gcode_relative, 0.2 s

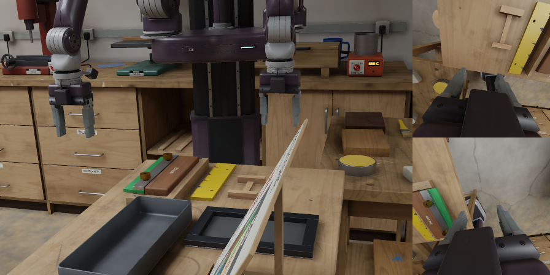R 427 -384 150, -1 0 -100, -27 -96 0, 70. L 401 130 151, 0 0 -100, -29 -96 0, 68. Base. Camera 1640 -26 478, -96 -3 -28, -1 100 -5

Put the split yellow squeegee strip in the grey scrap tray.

T1 G91 G1 X0.4 Y0.7 Z0.1
T2 G91 G1 X0.2 Y0.7 Z-0.3
M100 (base) -2.4 -3.5 0.7
